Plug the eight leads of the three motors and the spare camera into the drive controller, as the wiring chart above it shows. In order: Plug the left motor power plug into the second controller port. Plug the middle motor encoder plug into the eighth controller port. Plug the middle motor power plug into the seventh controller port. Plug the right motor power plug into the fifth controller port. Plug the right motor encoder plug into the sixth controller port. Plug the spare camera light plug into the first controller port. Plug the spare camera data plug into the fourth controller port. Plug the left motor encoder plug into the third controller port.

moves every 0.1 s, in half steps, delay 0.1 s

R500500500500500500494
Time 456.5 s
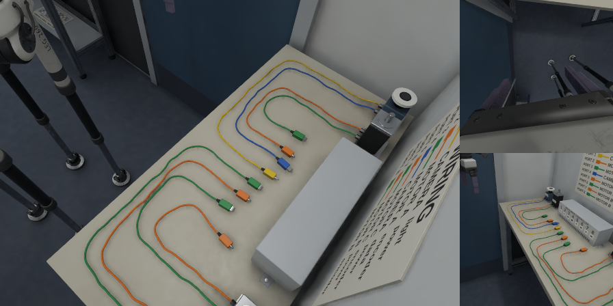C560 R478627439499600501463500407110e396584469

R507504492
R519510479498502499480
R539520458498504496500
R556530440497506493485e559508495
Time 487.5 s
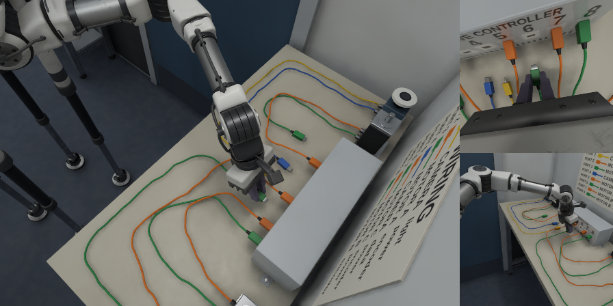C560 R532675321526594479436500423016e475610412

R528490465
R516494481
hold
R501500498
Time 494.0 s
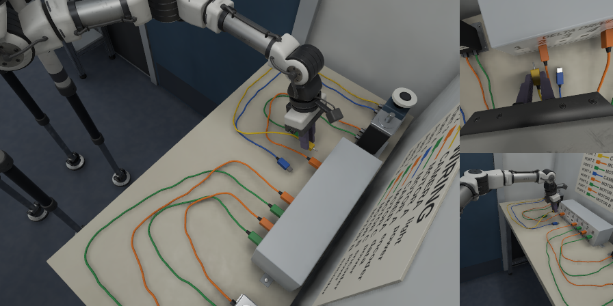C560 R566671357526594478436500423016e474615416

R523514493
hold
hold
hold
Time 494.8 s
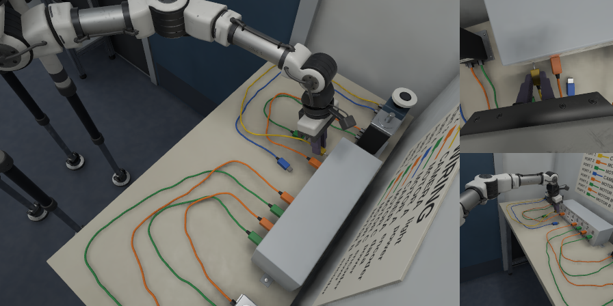C560 R571674355526594479436500423016e476617408

R517502482500500500500
R515502486
R514502488
hold
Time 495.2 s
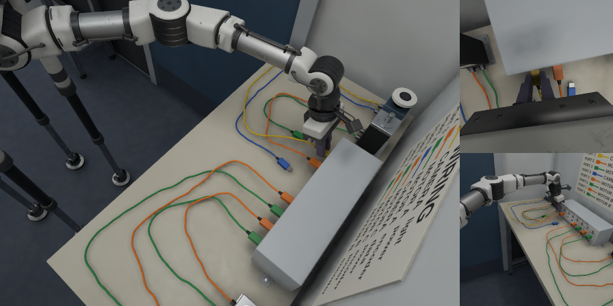C560 R573673353524595480436500423016e477617403

R503502495
R498502499
R497502501
hold
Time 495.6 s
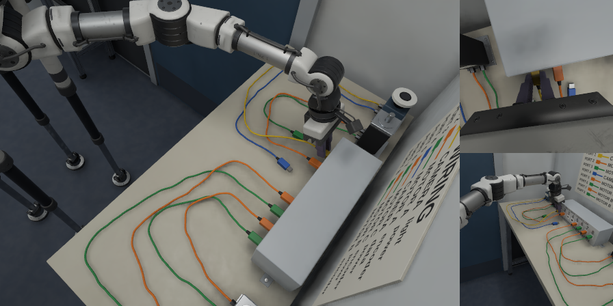C560 R573674353526594479436501423016e477617405

hold
R498502499500502500510
hold
hold
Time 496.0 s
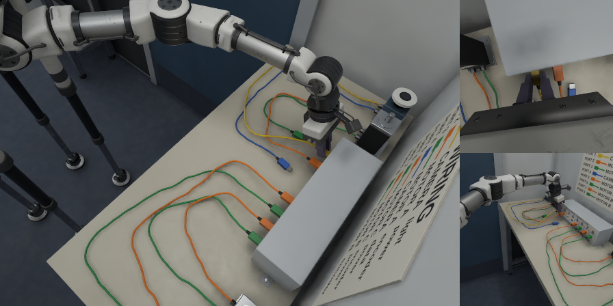C560 R573674353526594479435501424023e477618406

hold
R497496501
R491480507
R482466510
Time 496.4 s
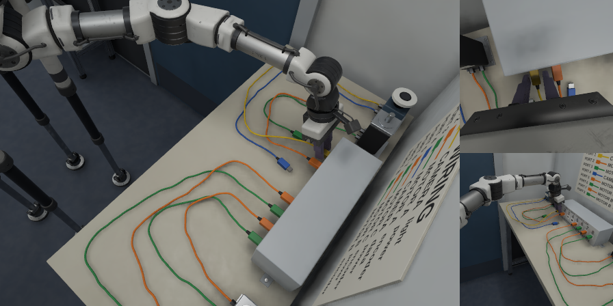C560 R573673354526594479435501424026e477617407

R458468508500504500500e487472550
R432484501500510500500e476476572
R404500497500514500500e468484586
R391510491499516502500e461492586
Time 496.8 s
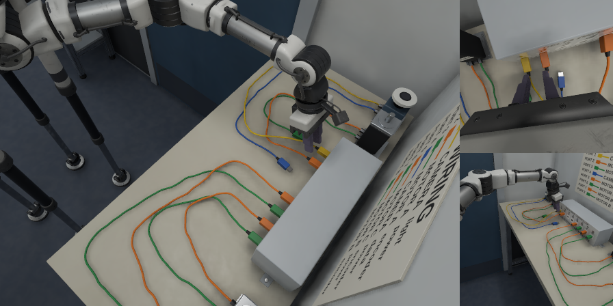C560 R557669354525594477430501428026e472612421

R405510492499514502500
R431508494499510502500
R463506496
hold
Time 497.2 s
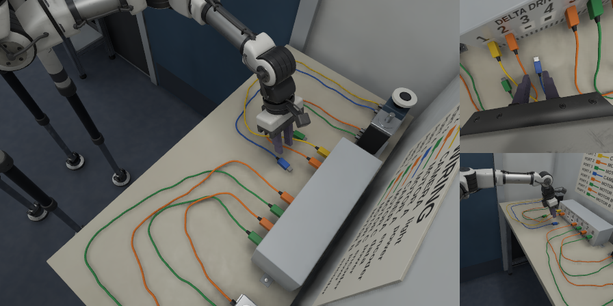C560 R545670353523594475426501433026e467612431

hold
hold
R503516495
R506532490
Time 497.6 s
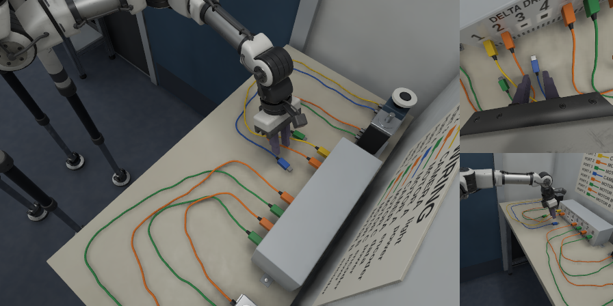C560 R545671353523594475426500433026e467613431

R511550486
R514556485500502500500e511522481
R514550488e511520481
R513536494500500500474
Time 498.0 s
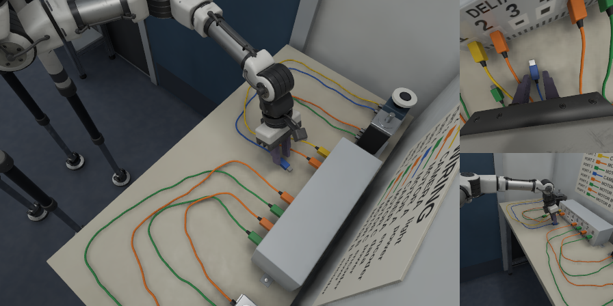C560 R548682350522594475425500433026e469618427

R508522498
R503514499
hold
hold
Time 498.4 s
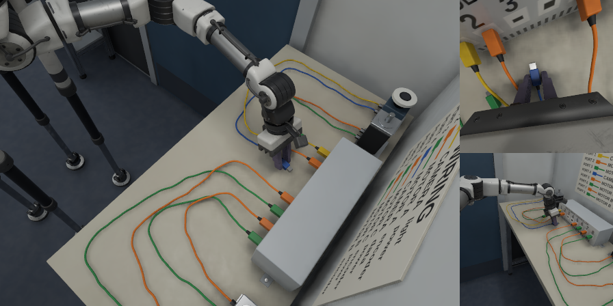C560 R548685350522594475426500433016e470620426

hold
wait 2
R500482500
R499464497
R496450484500496500500
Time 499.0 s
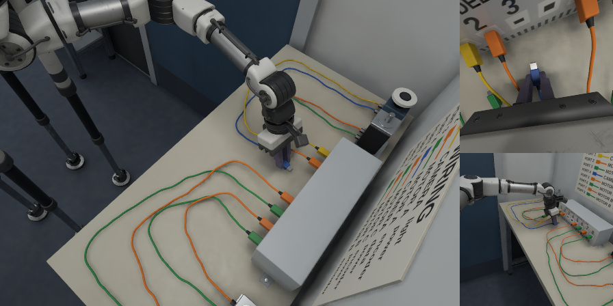C560 R548680350522594475426500433016e470618426

R492452463500488500500
R494466436502482501500e518470457
R498484422500480500500e526476441
R507498430500486500500
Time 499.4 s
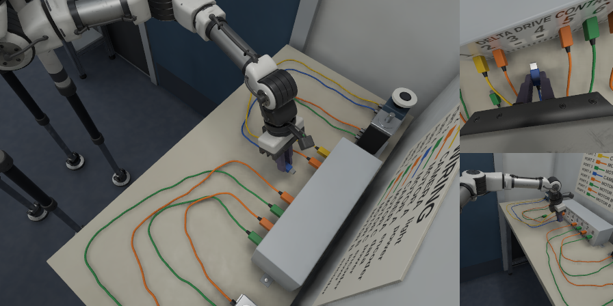C560 R547674336525594479435500424016e473612418

R512504452
R512500477
R505500491
hold
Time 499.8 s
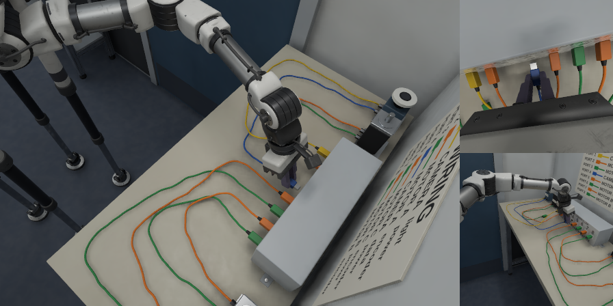C560 R549674332525594479436500423016e475613412

hold
R508500495
R515498490
R521498484
R520500486
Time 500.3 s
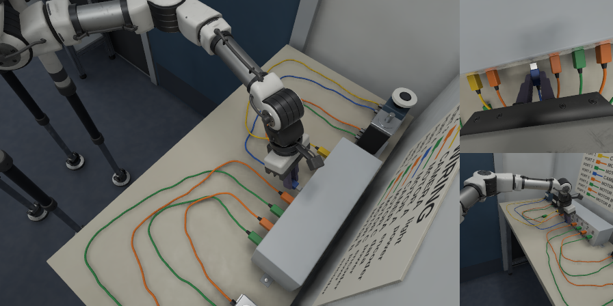C560 R551674331525595479435500424016e476614409

R525500482
R528502480
R528502480
hold
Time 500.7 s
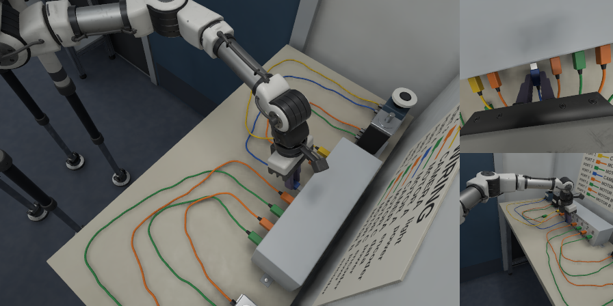C560 R551674331521596481435500424017e476614406

R521502484
R513502489
hold
hold
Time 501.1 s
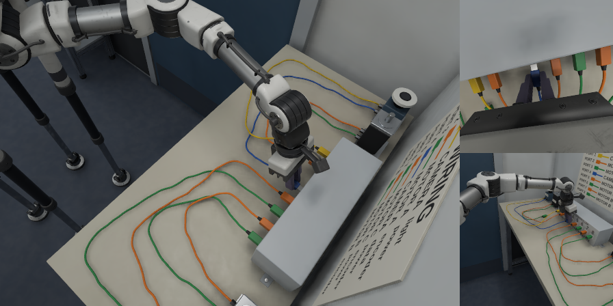C560 R551674331523595480435500424016e476614408

hold
R505502496e497494510
R496502502
R494500506
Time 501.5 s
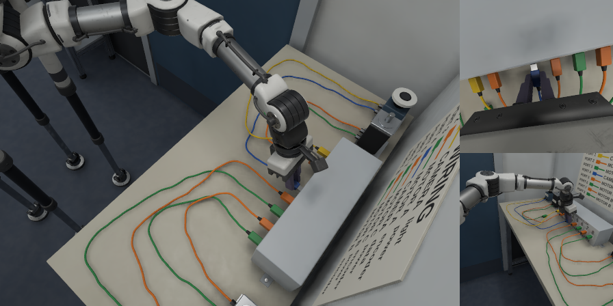C560 R551674331525594479435500424016e476613410

R496498507
hold
hold
hold
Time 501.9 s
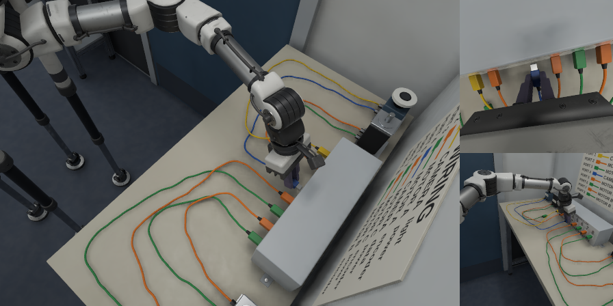C560 R550674332525594479436500424016e475613411

hold
R505500496
R511500493
R514500488
R518500485
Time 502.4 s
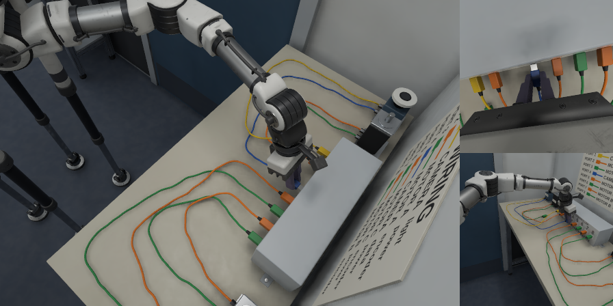C560 R552674330525595479435500424016e476614409

R518500485
R514500488
R513500489
hold
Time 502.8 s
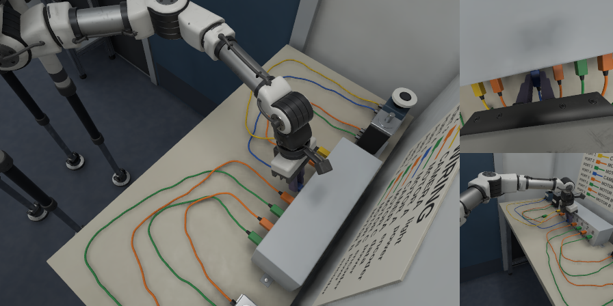C560 R553674329524595480435500424016e477614405

R507500497
R499500502
R496500502499500497500
hold
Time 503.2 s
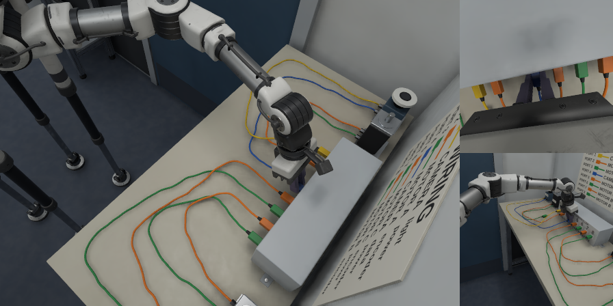C560 R554674329526594479436500424016e477614407

hold
R496498502500500500510
hold
hold
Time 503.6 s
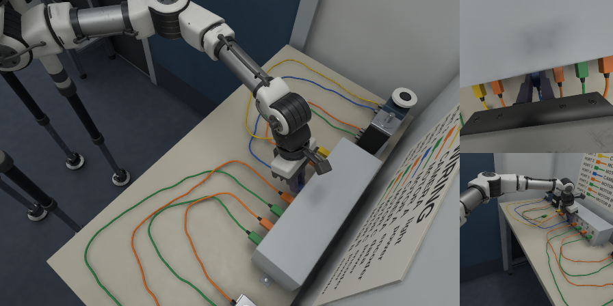C560 R554674329527594479436501423017e476614407

R496498502501500503500
R499498502
R495486504
R490470513e493474517
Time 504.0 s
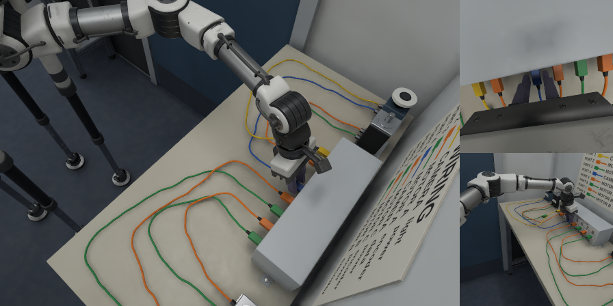C560 R553673330525594479436500423026e476614408

R490466533e488472532
R497478556501498498500
R508492581500494500500
R514502599500494500500
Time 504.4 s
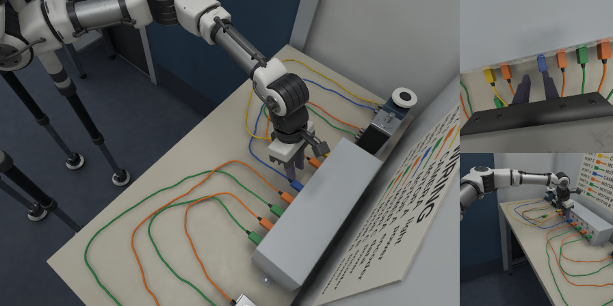C560 R552668340527594480437501422026e473610416

R515504609500494500500e475504562
R516504610500494500500e473500558
R516504610500492500500e473502554
R515506604500494500500e473508549
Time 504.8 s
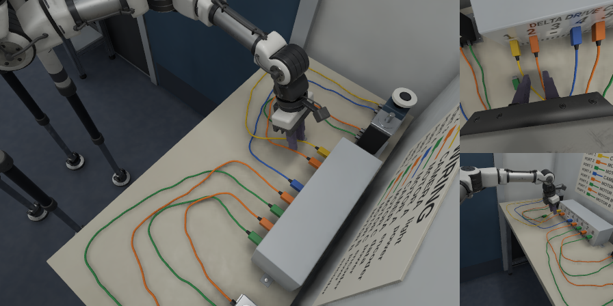C560 R556669362527594481441501419026e468611428

R510504585500496500500e477506540
R506504560
R503502530
hold
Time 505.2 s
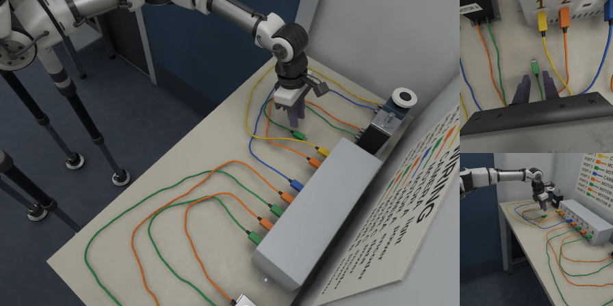C560 R558670376528594481442501418026e465612434

hold
hold
R504516498
R509532493
R511550490500502500500
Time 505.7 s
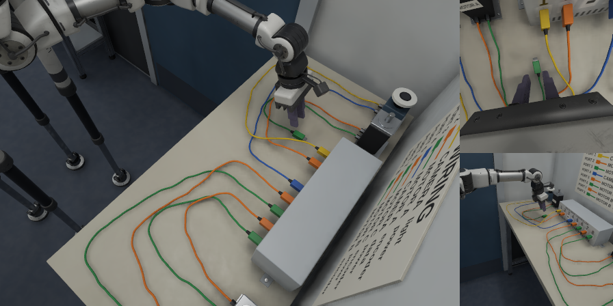C560 R558673375528594481442501418026e465614434

R513556489
R513552489e509526485
R511540493500500500474e511516486
R507522497e505508491
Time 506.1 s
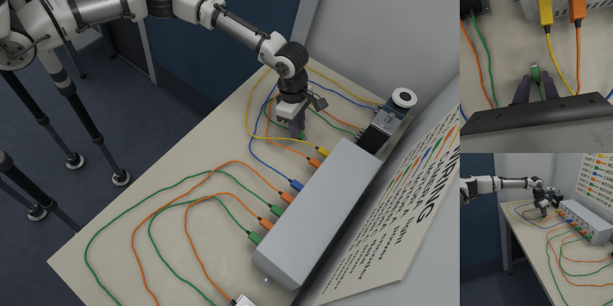C560 R561684373527594481441500419026e468619430

R504510498e503506495
R501502498e503498499
hold
hold
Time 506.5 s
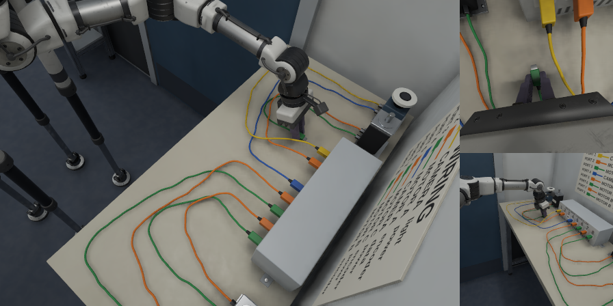C560 R561684373527594481441501419016e468620430

hold
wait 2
R500480500
R500458500
R499432497500502500500
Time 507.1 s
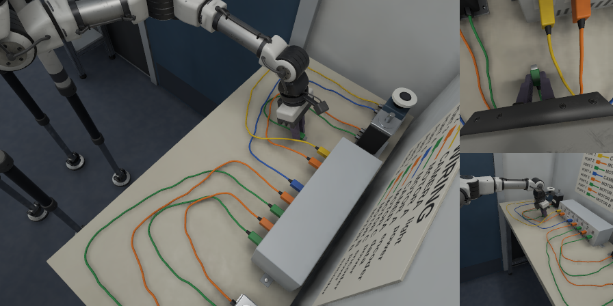C560 R561680373527594481441501419016e468618430

R494424490
R485442466500504500500e501468494
R473470435500504500500e505478487
R462492408500506500500e511484478
